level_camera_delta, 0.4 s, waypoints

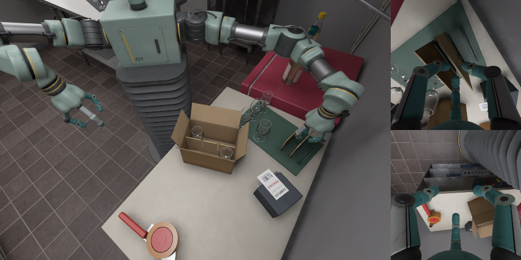R -401 494 390, 21 98 -1, 90 -19 40, 75, tips 0 -45 146, 40 23 146, -39 23 146. L 411 640 374, 0 100 0, 65 0 -76, 28, tips 0 22 147, 19 -11 146, -19 -11 146. Base. Camera 754, -5 83 55, 100 6 0

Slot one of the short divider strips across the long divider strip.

R500500500500500500501i500500500m500500500 L500509500500500500501t500500500i500500500m500500500 B500500500
